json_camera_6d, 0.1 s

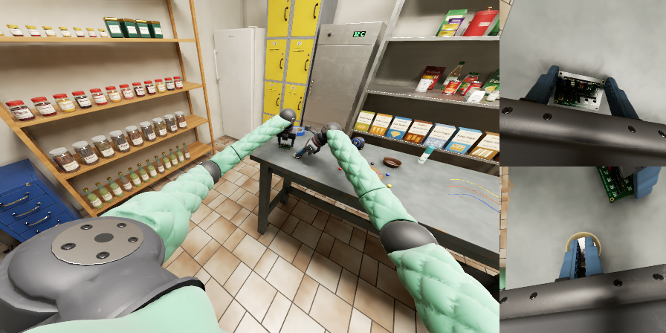R 271 -68 931, -54 45 71, 49 -53 70, 8. L 225 -142 1035, 14 55 82, 93 21 -30, 69. Camera 1322, 0 -80 -60
{"right": {"position": [0.271, -0.068, 0.931], "rotation": [-0.689, -0.721, -0.065, 0.486, -0.527, 0.697], "gripper": 0.008}, "left": {"position": [0.225, -0.142, 1.035], "rotation": [0.339, -0.808, 0.482, 0.931, 0.214, -0.295], "gripper": 0.069}}

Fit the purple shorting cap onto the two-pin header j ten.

{"right": {"position": [0.271, -0.067, 0.932], "rotation": [-0.699, -0.713, -0.050, 0.487, -0.526, 0.697], "gripper": 0.009}, "left": {"position": [0.225, -0.142, 1.036], "rotation": [0.339, -0.808, 0.483, 0.931, 0.214, -0.296], "gripper": 0.059}}
